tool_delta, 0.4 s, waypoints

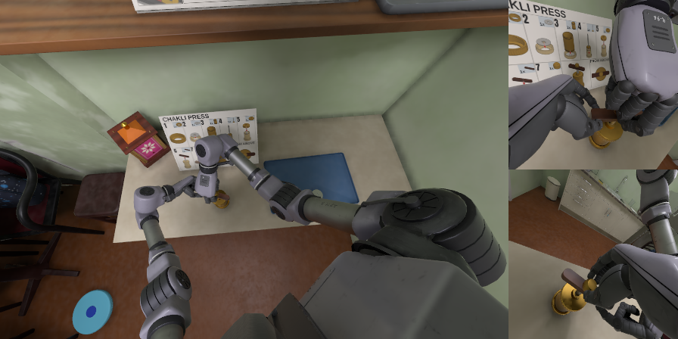R -160 740 184, 0 100 0, -22 0 -98, 21, tips 15 29 124, 22 66 125, 5 64 125, -11 40 65, -27 38 59. L -209 764 196, 69 70 -21, -15 -14 -98, 6, tips 15 -32 124, 22 -62 125, 5 -45 63, -12 -43 56, -28 -40 51. Base. Camera 913, 0 93 36, 100 0 0

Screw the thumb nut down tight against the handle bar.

R500501500500500563484t501511497i500496499m500496498r500500496l500500496 L500500500500500500494t507470487i498531484m500500500r500500500l500501501 B500500500
